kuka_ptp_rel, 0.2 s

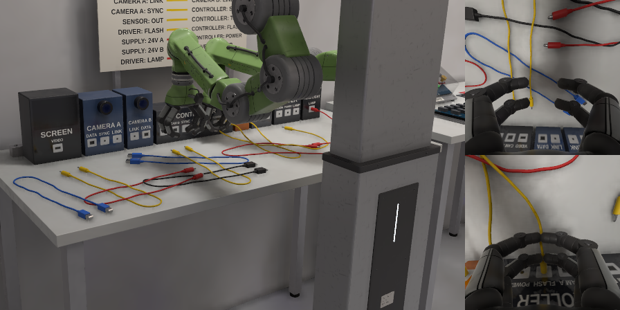R joints -20 15 57 26 40 -119 -27, 578 -21 33, 1 0 -100, 5 100 0, 0, tips 19 -8 132, 18 4 131, -18 8 131, -18 -8 131. L joints 0 -35 84 67 114 155 24, 428 195 84, 0 0 -100, 0 100 0, 40, tips 18 28 130, 18 -27 130, -18 -27 130, -18 27 130. Torso joints 724. Base. Camera -963 1061 551, 76 -57 -30, -59 -80 2

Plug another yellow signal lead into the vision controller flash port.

R: PTP_REL {A1 -0.06, A2 -0.05, A3 0.00, A4 0.03, A5 -0.03, A6 0.05, A7 0.03}
R: SET_thumb({thumb_x 0.0, thumb_y -3.0, thumb_z 2.0})
R: SET_index({index_x 0.0, index_y 4.1, index_z 3.2})
R: SET_middle({middle_x 0.0, middle_y 5.0, middle_z 2.2})
R: SET_ring({ring_x 0.0, ring_y -4.0, ring_z 3.1})
L: PTP_REL {A1 0.00, A2 -0.05, A3 0.02, A4 0.04, A5 -0.01, A6 0.01, A7 -0.01}
L: GRIP(39.9)
